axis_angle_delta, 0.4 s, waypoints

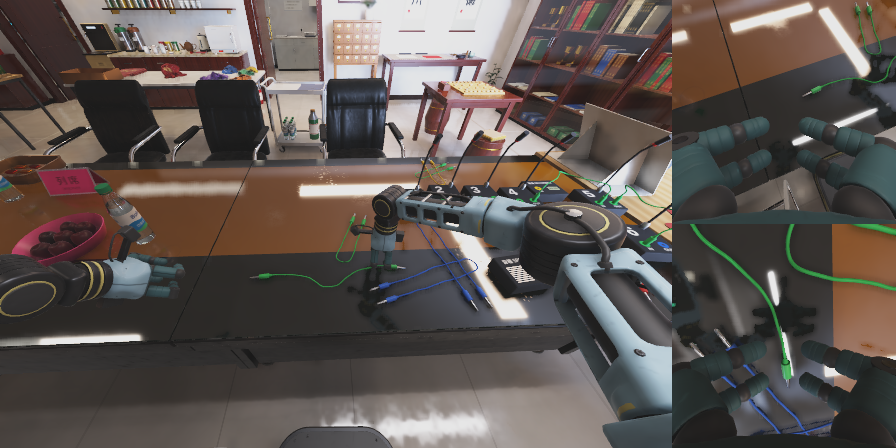R 558 -133 44, 0 0 -100, 99 -15 0, 29, tips 19 -23 110, 19 23 110, -19 23 110, -19 -23 110. L 420 352 180, 61 -22 -76, -34 -94 0, 25, tips 19 20 109, 19 -21 109, -19 -20 109, -19 21 109. Base. Head 0 44. Camera 135 1 597, 72 -1 -69, -1 -100 0

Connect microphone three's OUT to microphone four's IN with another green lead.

right position: -0.1 -0.1 -1.4; rotation: -0.12 -0.99 -0.04 0.4; gripper: 0.8; thumb: 0.0 1.0 -0.5; index: 0.0 -1.5 -0.8; middle: 0.0 -1.4 -0.8; ring: 0.0 1.5 -0.8
left position: 4.4 -7.5 -1.6; rotation: 0.29 0.47 -0.83 28.6; gripper: 2.5; thumb: 0.0 0.0 0.0; index: 0.0 -0.1 0.0; middle: 0.0 -0.1 0.1; ring: 0.0 0.0 0.0
base: 0.0 0.0 0.0
